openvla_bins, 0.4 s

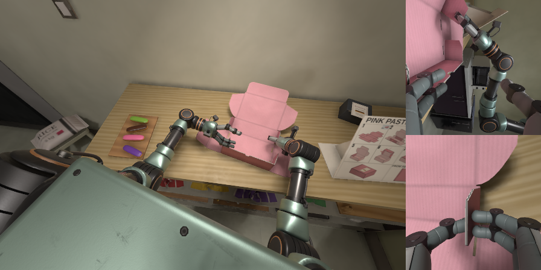R 372 22 764, 9 -16 98, 96 27 -4, 0, tips 0 -11 130, 12 6 130, -12 6 130. L 139 16 671, 91 39 -13, 9 -51 -86, 80, tips 0 49 146, 12 -49 147, -12 -47 148. Base. Camera 697, 0 -57 -82

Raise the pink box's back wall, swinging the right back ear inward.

120 156 133 134 129 127 0 128 128 128 128 128 128 128 128 128 128 128 127 128 128 128 204 128 128 128 128 128 128 128 128 128 128 128 128
